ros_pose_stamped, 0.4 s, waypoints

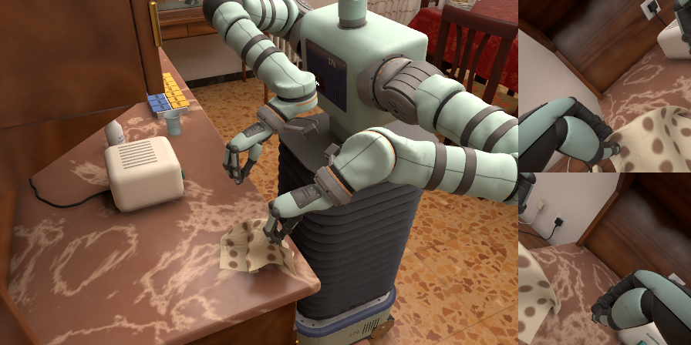R 420 204 109, 25 12 -96, 97 0 25, 0, tips 12 36 104, 19 43 106, 3 41 105. L 420 374 110, 24 -12 -96, -97 0 -24, 0, tips 13 -30 105, 18 -42 105, 4 -42 105. Camera 627 779 584, -32 -73 -60, -92 40 0
right_pose: {position: {x: 0.4201, y: 0.2039, z: 0.1092}, orientation: {x: 0.695, y: 0.705, z: 0.131, w: 0.045}}
right_gripper: {position: 0.0000}
right_thumb: {thumb_x: 0.0122, thumb_y: 0.0364, thumb_z: 0.1045}
right_index: {index_x: 0.0187, index_y: 0.0430, index_z: 0.1056}
right_middle: {middle_x: 0.0034, middle_y: 0.0410, middle_z: 0.1049}
left_pose: {position: {x: 0.4198, y: 0.3738, z: 0.1097}, orientation: {x: -0.695, y: 0.706, z: -0.128, w: 0.045}}
left_gripper: {position: 0.0000}
left_thumb: {thumb_x: 0.0130, thumb_y: -0.0302, thumb_z: 0.1047}
left_index: {index_x: 0.0178, index_y: -0.0416, index_z: 0.1054}
left_middle: {middle_x: 0.0042, middle_y: -0.0415, middle_z: 0.1051}

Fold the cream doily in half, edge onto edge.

right_pose: {position: {x: 0.4163, y: 0.2065, z: 0.1102}, orientation: {x: 0.695, y: 0.705, z: 0.131, w: 0.046}}
right_thumb: {thumb_x: 0.0132, thumb_y: 0.0395, thumb_z: 0.1036}
right_index: {index_x: 0.0179, index_y: 0.0399, index_z: 0.1047}
right_middle: {middle_x: 0.0034, middle_y: 0.0400, middle_z: 0.1049}
left_pose: {position: {x: 0.4172, y: 0.3761, z: 0.1098}, orientation: {x: -0.697, y: 0.704, z: -0.131, w: 0.043}}
left_thumb: {thumb_x: 0.0139, thumb_y: -0.0455, thumb_z: 0.0997}
left_index: {index_x: 0.0162, index_y: -0.0330, index_z: 0.1020}
left_middle: {middle_x: 0.0042, middle_y: -0.0378, middle_z: 0.1033}
